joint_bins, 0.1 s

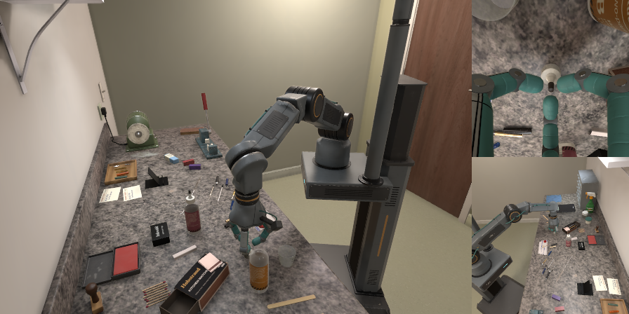R joints -62 59 50 -24 84 13, 370 587 34, 0 0 -100, 91 41 0, 18, tips 0 -17 133, 15 8 133, -14 9 133. Torso joints 529. Camera 301 1149 559, 15 -90 -42, -99 -14 -4

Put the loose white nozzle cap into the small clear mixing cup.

128 128 128 128 128 128 33 128 128 128 128 128 128 128 128 128 128
